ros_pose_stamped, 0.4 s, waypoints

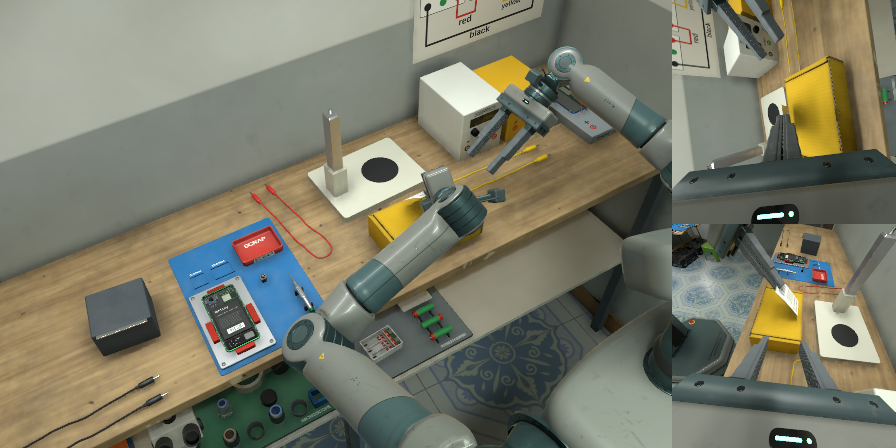R 675 -312 137, 4 77 -64, 100 -5 0, 57. L 652 -146 149, 71 -36 -61, -64 4 -77, 0. Base. Camera -54 480 1081, 59 -33 -74, -54 -84 -6
right_pose: {position: {x: 0.6753, y: -0.3122, z: 0.1373}, orientation: {x: -0.658, y: -0.623, z: -0.308, w: 0.291}}
right_gripper: {position: 0.0572}
left_pose: {position: {x: 0.6521, y: -0.1461, z: 0.1486}, orientation: {x: -0.561, y: 0.700, z: -0.404, w: 0.181}}
left_gripper: {position: 0.0003}
base: {forward: 0.0000, left: 0.0000, turn_left: 0.000}

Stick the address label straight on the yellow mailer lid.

right_pose: {position: {x: 0.6754, y: -0.3122, z: 0.1374}, orientation: {x: -0.658, y: -0.623, z: -0.307, w: 0.291}}
left_pose: {position: {x: 0.6393, y: -0.1436, z: 0.1165}, orientation: {x: -0.561, y: 0.700, z: -0.403, w: 0.181}}
left_gripper: {position: 0.0000}
base: {forward: 0.0000, left: -0.0001, turn_left: 0.000}
